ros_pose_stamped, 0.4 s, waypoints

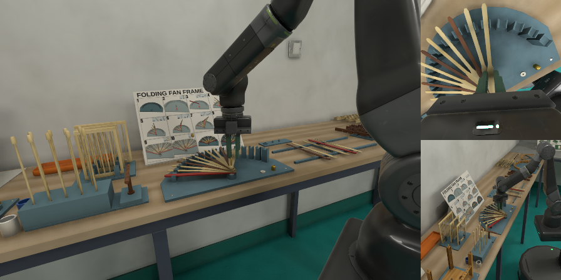R 476 -37 49, 1 -1 -100, -84 -55 0, 13. Base. Camera 97 425 266, 70 -67 -27, -70 -71 -6
pose: {position: {x: 0.4763, y: -0.0370, z: 0.0492}, orientation: {x: 0.880, y: -0.475, z: 0.004, w: 0.002}}
gripper: {position: 0.0132}
base: {forward: 0.0000, left: 0.0000, turn_left: 0.000}

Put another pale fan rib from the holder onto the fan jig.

pose: {position: {x: 0.4765, y: -0.0372, z: 0.0491}, orientation: {x: 0.882, y: -0.471, z: 0.005, w: 0.002}}
gripper: {position: 0.0282}
base: {forward: -0.0001, left: -0.0008, turn_left: 0.001}
